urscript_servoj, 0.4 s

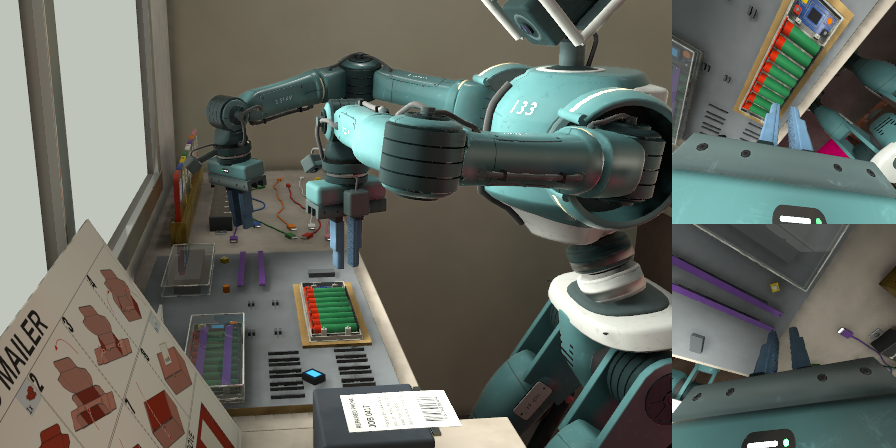R joints 103 39 -111 75 -78 88 -9, 536 -283 83, -10 -8 -99, 67 -75 0, 16. L joints 98 26 -92 112 97 -88 14, 380 51 111, 0 0 -100, -95 -32 0, 13. Torso joints 361. Base. Camera 517 1170 485, -10 -96 -27, -99 11 0
servoj([1.7940, 0.6882, -1.9353, 1.3148, -1.3614, 1.5309, -0.1510]) # right
rq_move(217) # right
servoj([1.7056, 0.4610, -1.6094, 1.9514, 1.6879, -1.5418, 0.2441]) # left
rq_move(224) # left
set_torso([0.361])
set_base([0.000, 0.000, 0.0000])

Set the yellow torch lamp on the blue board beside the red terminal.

servoj([1.7116, 0.5068, -1.9294, 1.0795, -1.3556, 1.5329, -0.1982]) # right
servoj([1.7340, 0.7612, -1.5846, 2.1067, 1.7189, -1.5919, 0.3540]) # left
